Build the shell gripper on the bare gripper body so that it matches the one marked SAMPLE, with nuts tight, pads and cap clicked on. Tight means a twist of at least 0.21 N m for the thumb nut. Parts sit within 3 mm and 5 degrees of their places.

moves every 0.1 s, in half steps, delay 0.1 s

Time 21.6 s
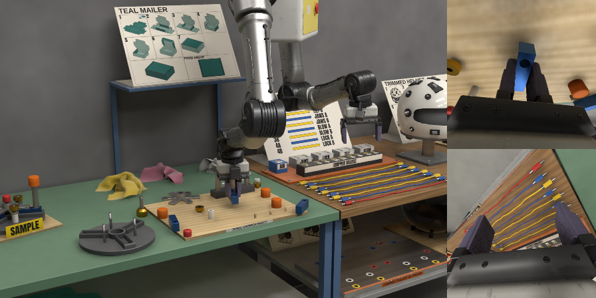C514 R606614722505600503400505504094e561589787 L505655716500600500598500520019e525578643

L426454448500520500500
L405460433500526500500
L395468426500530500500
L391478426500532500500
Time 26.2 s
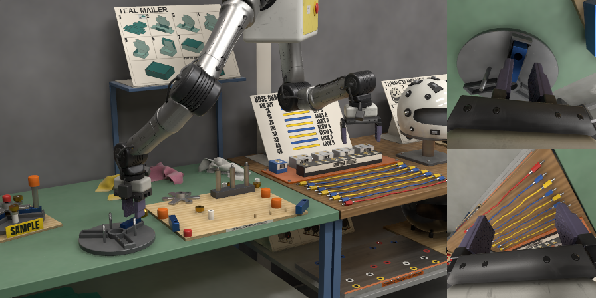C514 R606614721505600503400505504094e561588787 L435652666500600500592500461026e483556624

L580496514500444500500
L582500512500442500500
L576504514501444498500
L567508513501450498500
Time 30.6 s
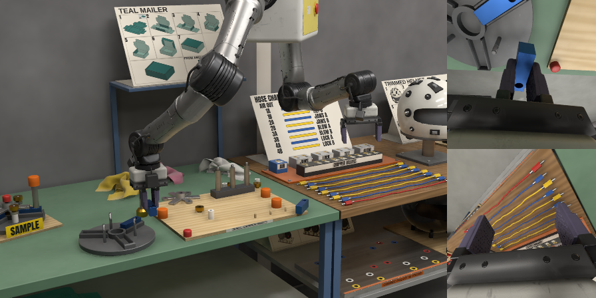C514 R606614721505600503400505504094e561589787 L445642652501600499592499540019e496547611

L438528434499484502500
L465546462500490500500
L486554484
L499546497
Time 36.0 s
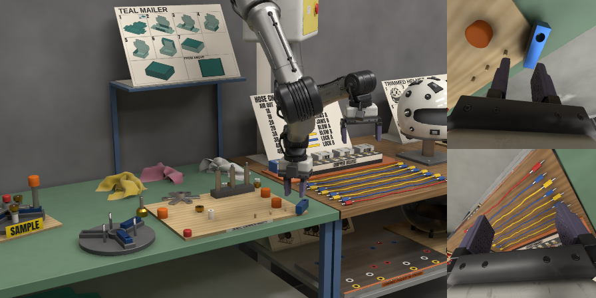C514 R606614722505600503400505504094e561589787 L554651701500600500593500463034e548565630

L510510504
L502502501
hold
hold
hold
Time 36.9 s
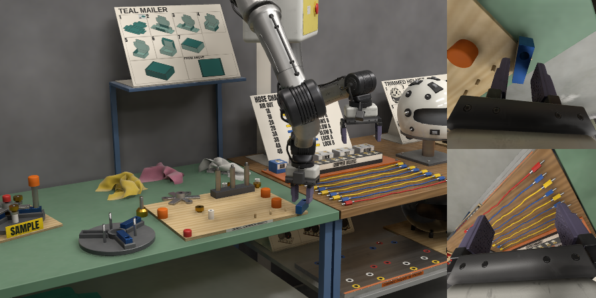C514 R606614721505600503400505504094e561589787 L558657702500600500591500460034e549567633

L500516500
hold
hold
L500500500500500500466
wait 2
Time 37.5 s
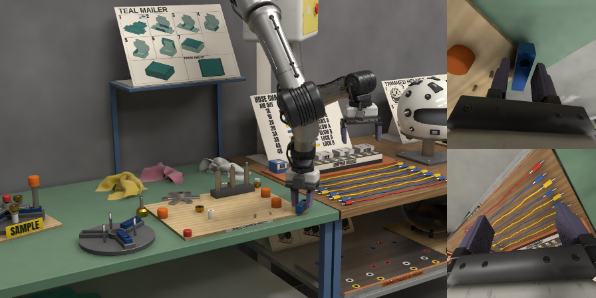C514 R606614721505600503400505504094e561589787 L558660702500600500592500460034e549568635

hold
hold
hold
hold
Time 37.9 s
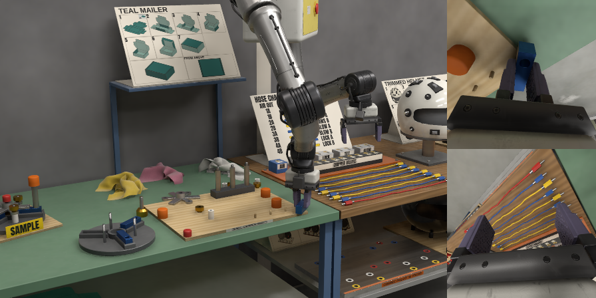C514 R606614721505600503400505504094e561589787 L558660702500600500592500460019e549568635

L500492500
L500484500
L501480498
L501482498
hold
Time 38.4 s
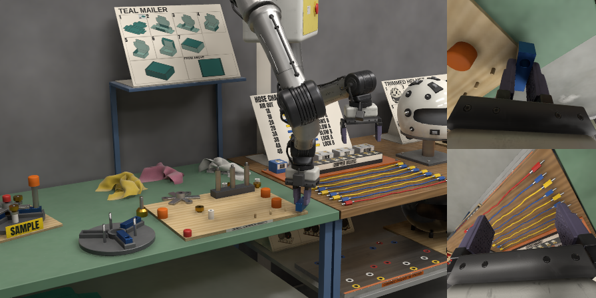C514 R606614721505600503400505504094e561589787 L558657702500600500592500460019e549567634

L499496502
hold
hold
L492486498500498500500
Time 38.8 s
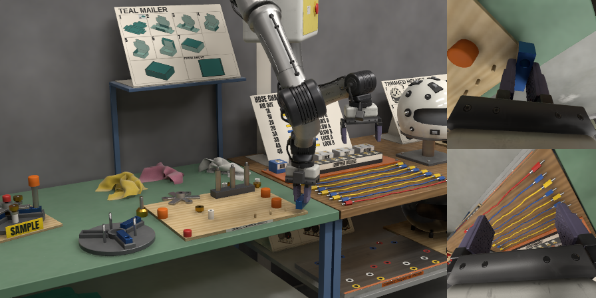C514 R606614721505600503400505504094e561589787 L558656702500600500592500460019e549567633

L478472494500492500500
L447460479500480500500
L416458469500468500500
L390460461500460500500
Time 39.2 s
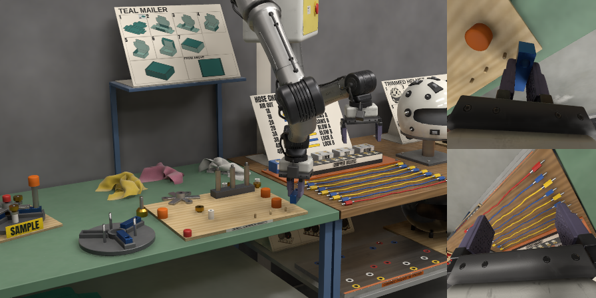C514 R606614722505600503400505504094e561589787 L551650700500600500595500469019e548565630

L380468459500456500500
L376474457500454500500
L376478457500452500500
L376480457499452502500
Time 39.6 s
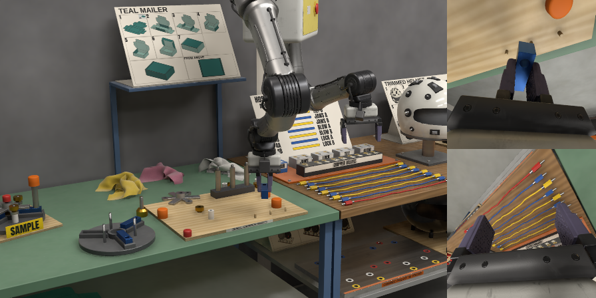C514 R606614721505600503400505504094e561589787 L525643691501600500600499502019e538560621

L375484456499452502500
L375486456500452500500
L375488456500452500500
L375490456500452500500
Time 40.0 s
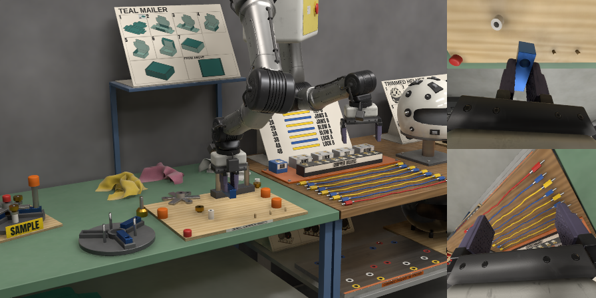C514 R606614721505600503400505504094e561589787 L499640682501600500593499536019e528556615

L374492458499454502500
L374494458499454502500
L375496456500452500500
L375498456500452500500
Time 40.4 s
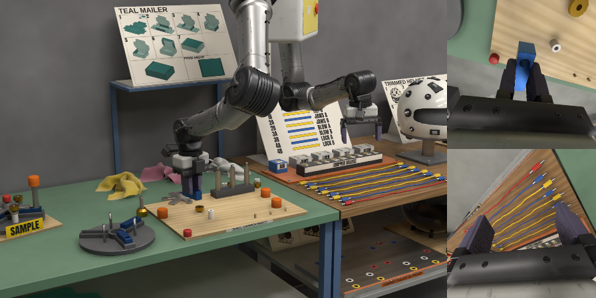C514 R606614721505600503400505504094e561589787 L472638673500600500575500566019e518556615

L373500455498452499500
L374502458497452501500
L374504458499452502500
L375510456500452500500
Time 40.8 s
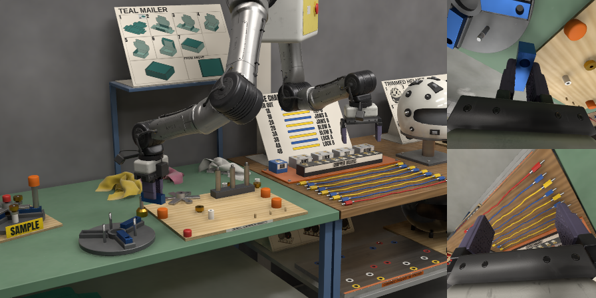C514 R606614721505600503400505504094e561589787 L445639664501600500547500588019e508561620

L375514456500454500500
L376522457499454502500
L384532459499456502500
L413548470499466502500
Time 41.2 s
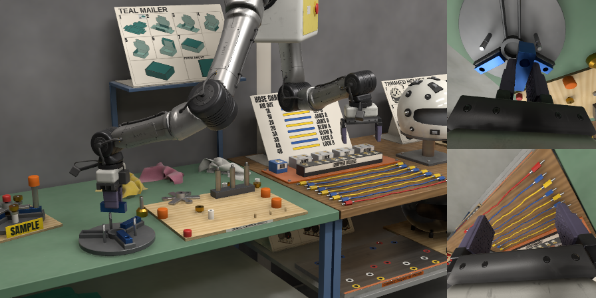C514 R606614721505600503400505504094e561589787 L419643655501600501514499599019e493567630

L446556481497480501500
L477550491497492501500
L494532499
L503516499
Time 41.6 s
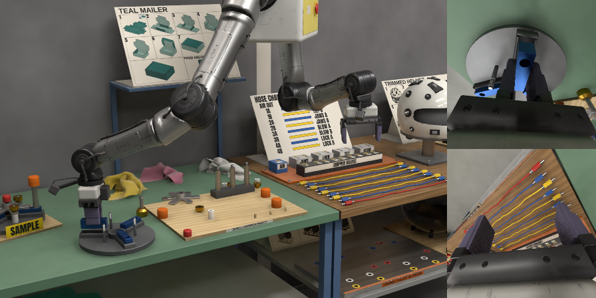C514 R606614722505600503400505504094e561589787 L408653652501600501501499600019e481570643

hold
L501502498500500500500
hold
hold
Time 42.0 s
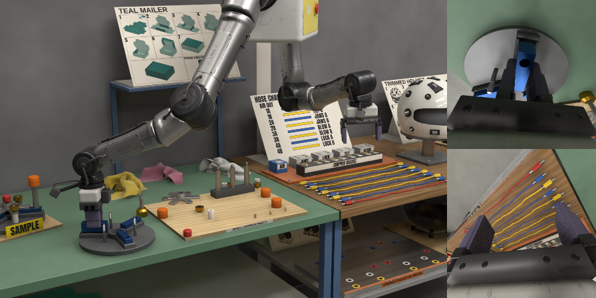C514 R606614721505600503400505504094e561589787 L409654651501600500501500600019e480570644

hold
L497500501498498499500
L496502502
L496504502500498500500
L500506500
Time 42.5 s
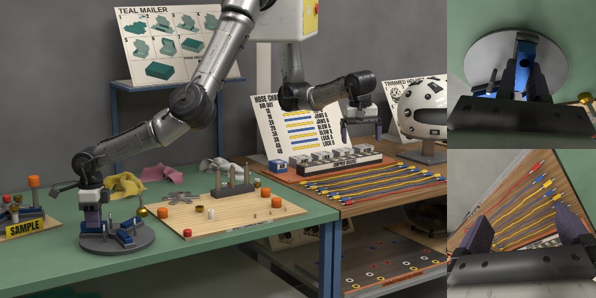C514 R606614721505600503400505504094e561589787 L408654652501600500500500600019e480570645

L503504499
L503502499
L503504499
L500508500
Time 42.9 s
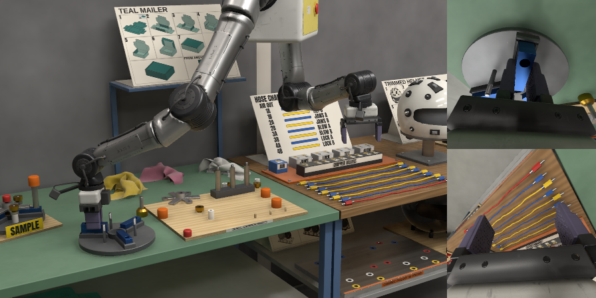C514 R606614721505600503400505504094e561589787 L408655652501600500499500600019e480571645

L500512500
L500514500
L498510499
L498508499
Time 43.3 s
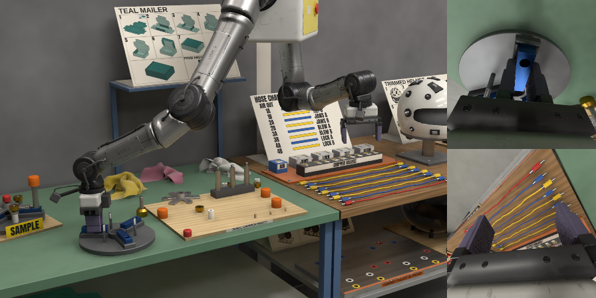C514 R606614721505600503400505504094e561589787 L408658652501600500500500600019e479571647

hold
hold
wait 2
L500500500498500499515
L500500500498500499507
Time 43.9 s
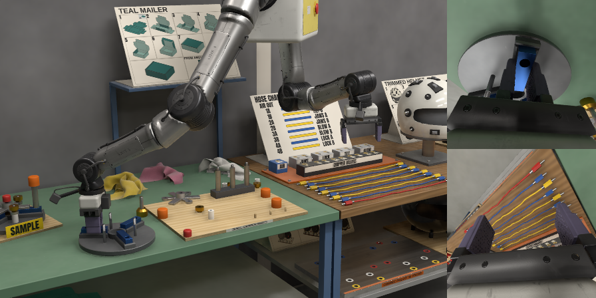C514 R606614721505600503400505504094e561589787 L408658652501600500500500600019e478571647

hold
hold
hold
hold
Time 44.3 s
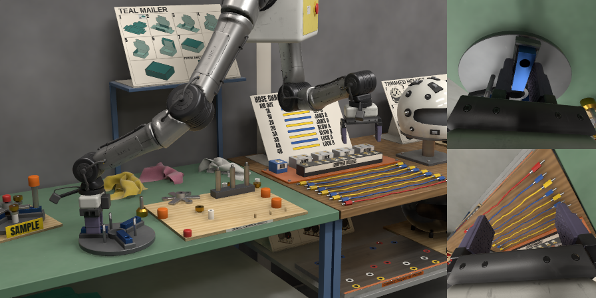C514 R606614721505600503400505504094e561589787 L408658652501600499500501600026e478571647

L500498500
L500486500
L502470501
L505452510
L513444529
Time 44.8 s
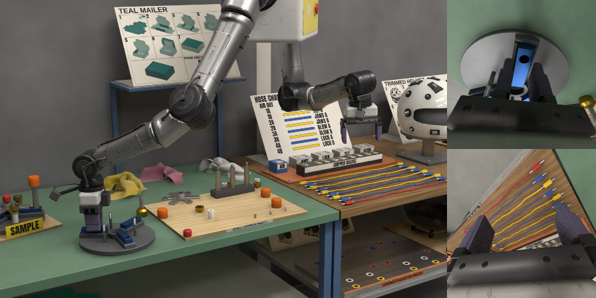C514 R606614721505600503400505504094e561589787 L408655652501600499499501600026e480571645

L529450560
L545462591
L555478609503500499500
L556488614
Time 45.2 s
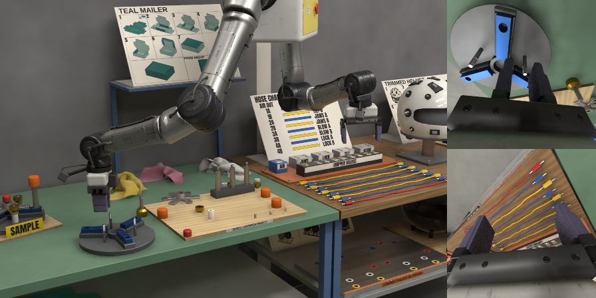C514 R606614721505600503400505504094e561589787 L414645663501600499499501600026e487571641

L556496614500500500500
L555500613
L552508607
L544512593502500501500
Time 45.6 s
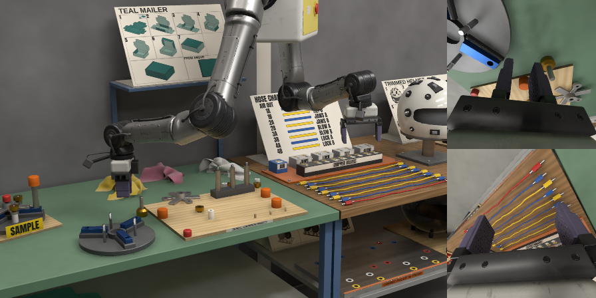C514 R606614721505600503400505504094e561589787 L426643687501600499499501600026e494577647

L532514567
L518514539
L507510516
hold
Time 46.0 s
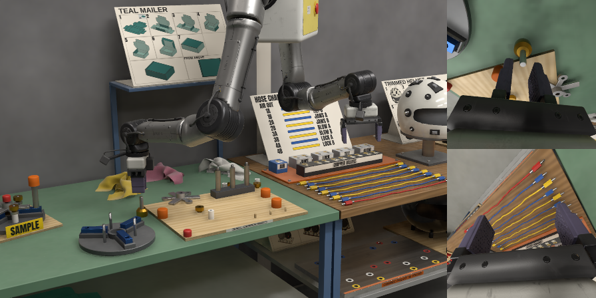C514 R606614722505600503400505504094e561589787 L433646702500600500499500600026e497581654

hold
hold
L503520499
L506538499
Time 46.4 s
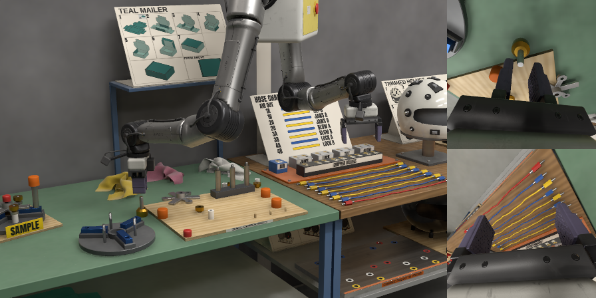C514 R606614721505600503400505504094e561589787 L433647702500600500499500600026e497582655

L506544499
L501538498
L500522500
L499508502
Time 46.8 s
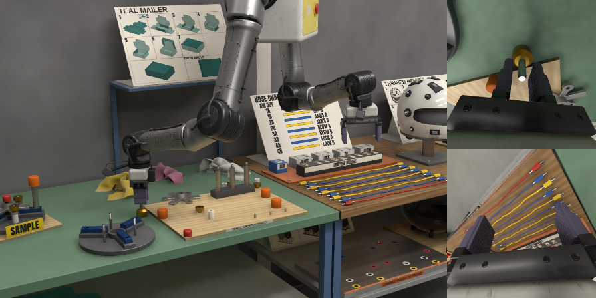C514 R606614721505600503400505504094e561589787 L434655702500600500499500600026e497583657

hold
L500500500500500500474
hold
hold
hold
